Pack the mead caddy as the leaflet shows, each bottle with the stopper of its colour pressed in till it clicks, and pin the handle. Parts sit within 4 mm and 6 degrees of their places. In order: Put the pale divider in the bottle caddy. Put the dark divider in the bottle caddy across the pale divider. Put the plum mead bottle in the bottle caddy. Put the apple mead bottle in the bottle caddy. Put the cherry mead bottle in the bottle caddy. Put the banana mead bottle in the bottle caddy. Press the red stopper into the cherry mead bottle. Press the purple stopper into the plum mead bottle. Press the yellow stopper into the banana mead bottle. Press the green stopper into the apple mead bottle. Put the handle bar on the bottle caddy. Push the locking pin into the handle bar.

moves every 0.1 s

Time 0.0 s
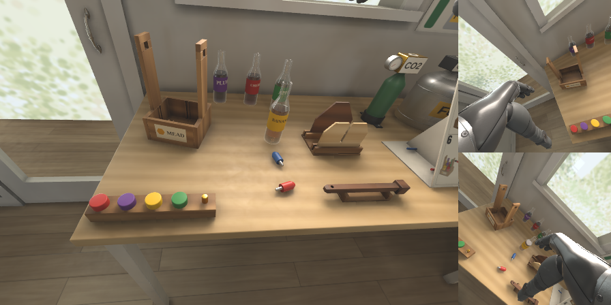C542 R543500312500600500475500597096t515488623i521606624m504606625r487607622l472604602e606504274 L443498309500600500525500403096t515512623i521394624m504394625r487393622l472396602e404495239 E485527

R500499499 L500499499
hold
R499500499 L499500499
Re502498499 Le498498499
Re503496498 L499500499e497496498
Re505495498 Le496494497
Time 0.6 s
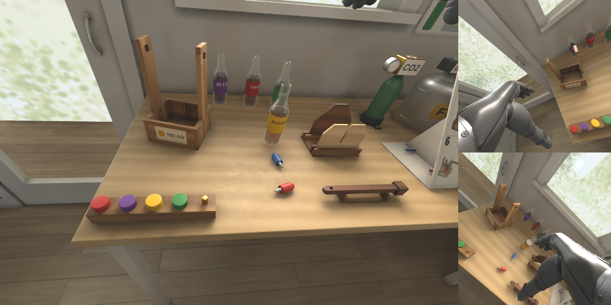C542 R543501312500600500475500597096t515488623i521606624m504606625r487607622l472604602e607504274 L443499309500600500525500403096t515512623i521394624m504394625r487393622l472396602e403495239 E485527

R500500499e505495498 Le496494498
Re506493497 Le496493497
Re506493497 Le495492496
Re507491496 Le495490495
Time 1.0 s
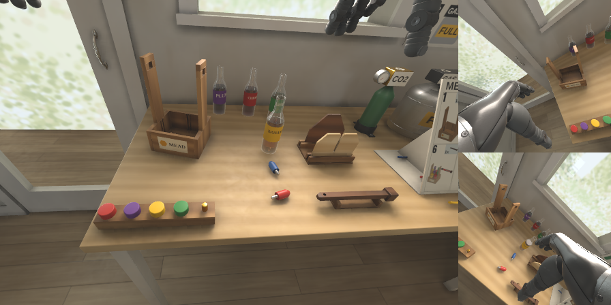C540 R542507316500600500475500597096t515488623i521606624m504606625r487607622l472604602e608507277 L442505313500600500525500403096t515512623i521394624m504394625r487393622l472396602e401498241 E485527

R500500499e507490495 L499500499e495489495
Re508489494 Le495489495
Re508489495 Le495488495
Re508487495 Le495487494
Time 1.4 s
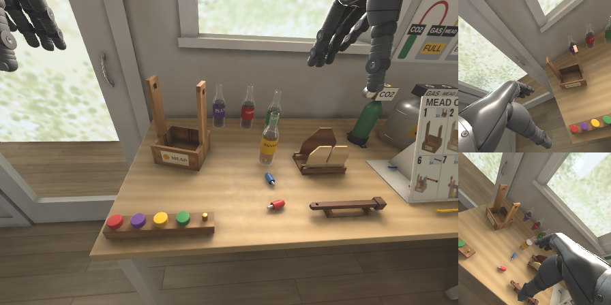C538 R540516322500600500475500597096t515488623i521606624m504606625r487607622l472604602e609512280 L440514318500600500525500403096t515512623i521394624m504394625r487393622l472396602e397502244 E485527

Re508486494 Le495486494
Re508486494 Le495485494
Re508486494 Le495485494
Re507485494 Le496485494
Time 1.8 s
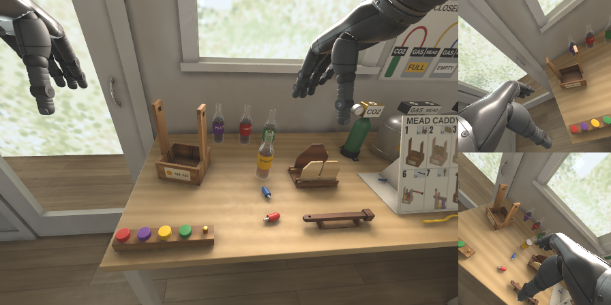C534 R538529329500600500474500597096t515488623i521606624m504606625r487607622l472604602e611519285 L438527325500600500526500403096t515512623i521394624m504394625r487393622l472396602e394509248 E485527

Re507486494 Le496486495
Re506486495 Le496486496
Re506485495 Le496485495
Re506485495 L500499498e496485495
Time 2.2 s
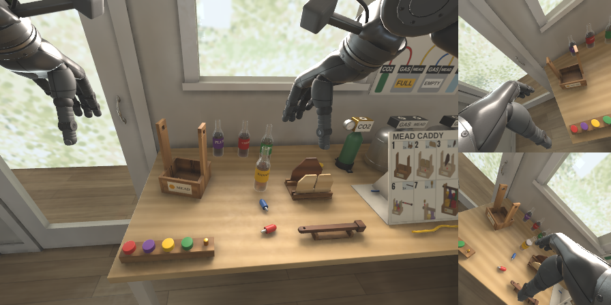C532 R537540334500600500474500597096t515488623i521606624m504606625r487607622l472604602e612524288 L437538331500600500526500403096t515512623i521394624m504394625r487393622l472396602e391513252 E485527

Re506485495 Le497485496
Re505485496 Le497485497
Re505485496 Le497485497
Re505485496 Le497484497
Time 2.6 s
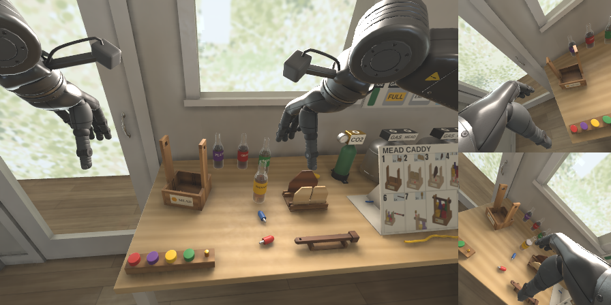C530 R535550339500600500474500597096t515488623i521606624m504606625r487607622l472604602e613528291 L436548335500600500526500403096t515512623i521394624m504394625r487393622l472396602e388518255 E485527

Re505485496 Le497485497
R499498498e504485497 Le497485498
Re504485497 Le497485498
Re504485497 Le498485499
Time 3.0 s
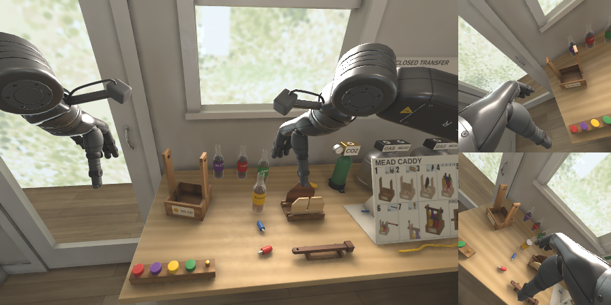C529 R534560342500600500474500597096t515488623i521606624m504606625r487607622l472604602e613532293 L434558338500600500526500403096t515512623i521394624m504394625r487393622l472396602e386521257 E485527

Re504486498 Le498486499
Re503486498 Le497486500
R500499499e503485498 L499498499e497485500
Re503487499 Le498487500
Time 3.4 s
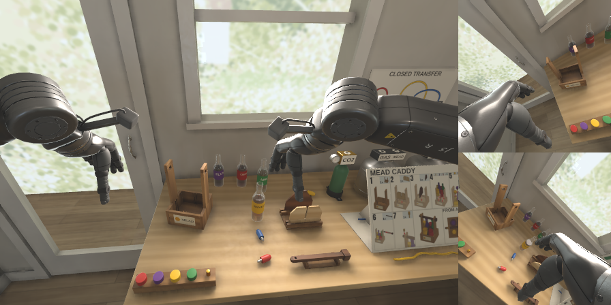C528 R534569344500600500474500597096t515488623i521606624m504606625r487607622l472604602e614535295 L434568341500600500526500403096t515512623i521394624m504394625r487393622l472396602e385525259 E485527

Re502489499 Le498490500
Re501491500 Le498492500
Re501493500 L500498498e499493500
R499498499e501494500 Le499494500
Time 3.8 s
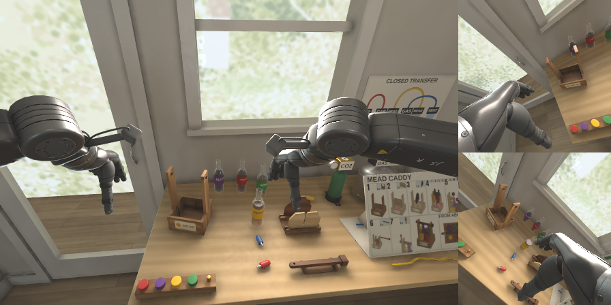C527 R534576345500600500474500597096t515488623i521606624m504606625r487607622l472604602e615537295 L434573341500600500526500403096t515512623i521394624m504394625r487393622l472396602e384527260 E485527

Re501495500 Le499496500
hold
R500498498e501497500 L499498499e500497500
hold
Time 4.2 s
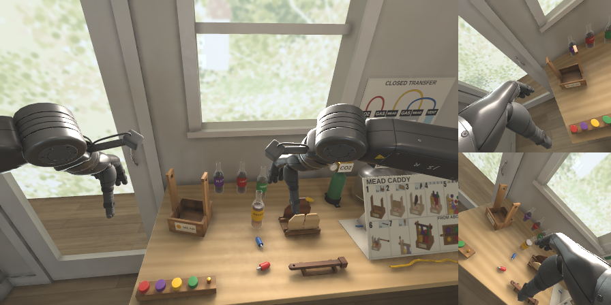C527 R534577345500600500474500597096t515488623i521606624m504606625r487607622l472604602e615537295 L434575341500600500526500403096t515512623i521394624m504394625r487393622l472396602e384528261 E485527

hold
hold
hold
hold
E506512
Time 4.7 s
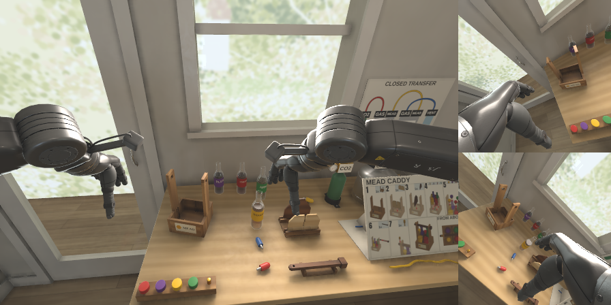C527 R534578345500600500474500597096t515488623i521606624m504606625r487607622l472604602e615538295 L434576341500600500526500403096t515512623i521394624m504394625r487393622l472396602e384528261 E485527

E519536
E533562
E540574
E533562
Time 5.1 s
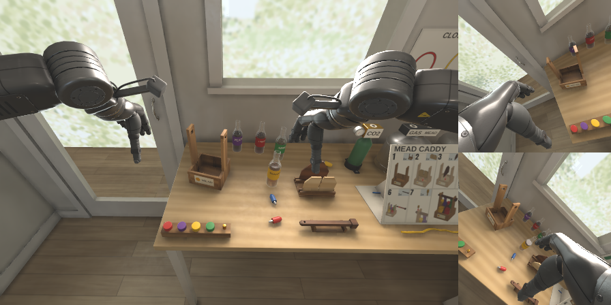C541 R548573342500600500486500599096t515488623i521606624m504606625r487607622l472604602e622533282 L448571351500600500514500401096t515512623i521394624m504394625r487393622l472396602e389523277 E492541

hold
hold
hold
hold
hold
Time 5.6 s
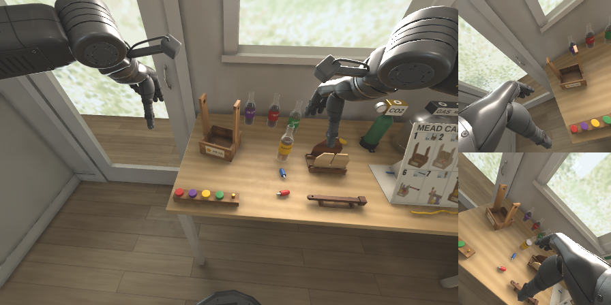C546 R554571340500600500491500600096t515488623i521606624m504606625r487607622l472604602e625531277 L454569354500600500509500400096t515512623i521394624m504394625r487393622l472396602e391521283 E495546

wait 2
B501498500
B504493500
B508485500
B512477500
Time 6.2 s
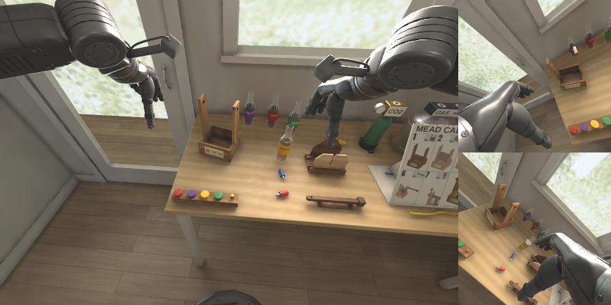C546 R554570341500600500491500600096t515488623i521606624m504606625r487607622l472604602e627531279 L454569354500600500509500400096t515512623i521394624m504394625r487393622l472396602e393521284 E495546

B516469500
B520462500
B523456501
B526450501
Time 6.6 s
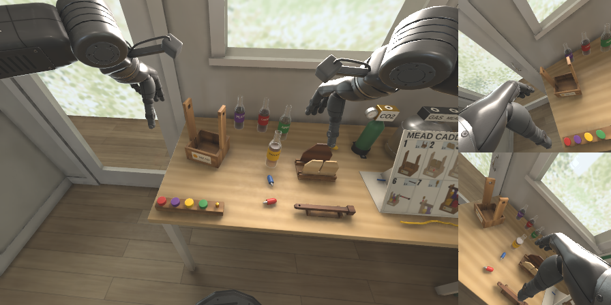C546 R554571341500600500491500600096t515488623i521606624m504606625r487607622l472604602e626531277 L455569354500600500509500400096t515512623i521394624m504394625r487393622l472396602e392521284 E495546

B528445500
B530441500
B532438501
B533437501
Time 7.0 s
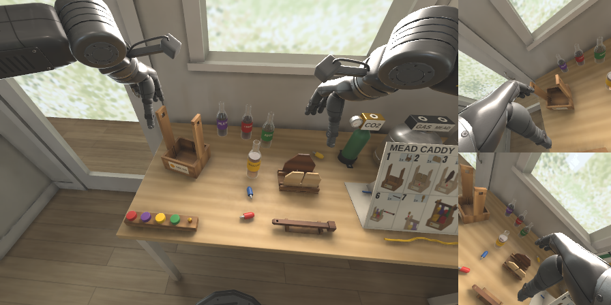C546 R554571341500600500491500600096t515488623i521606624m504606625r487607622l472604602e625531278 L454569354500600500509500400096t515512623i521394624m504394625r487393622l472396602e392521283 E495546

B534436500
B533435500
B533436501
B532439501
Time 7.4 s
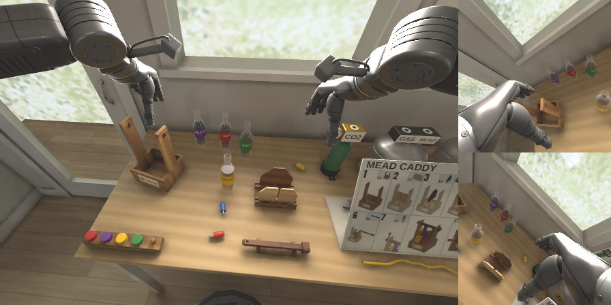C546 R554571340500600500491500600096t515488623i521606624m504606625r487607622l472604602e628531279 L454569354500600500509500400096t515512623i521394624m504394625r487393622l472396602e394521285 E495546

B530443500
B528446500
L498499498 B525451500
B522457500
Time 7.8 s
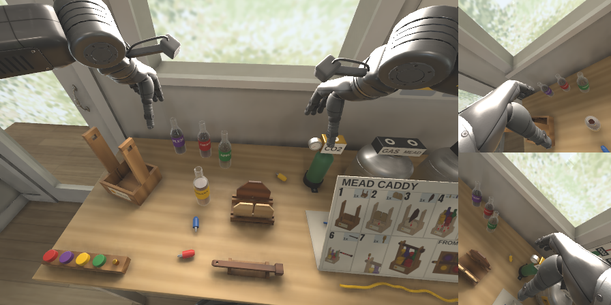C546 R553571340500600500491500600096t515488623i521606624m504606625r487607622l472604602e624531277 L454569354500600500509500400096t515512623i521394624m504394625r487393622l472396602e390521282 E495546

B519463500
B515471501
B511479501
B507487500
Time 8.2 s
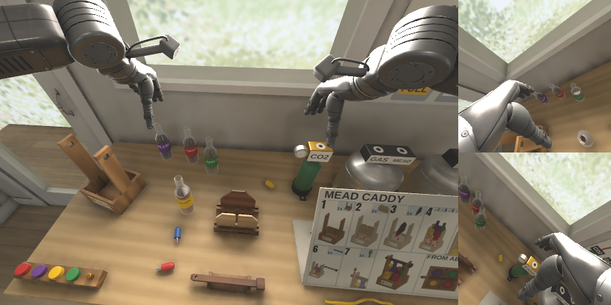C546 R553571340499600500491500600096t515488623i521606624m504606625r487607622l472604602e623530277 L454569353500600500509500400096t515512623i521394624m504394625r487393622l472396602e389521282 E495546

hold
hold
hold
hold
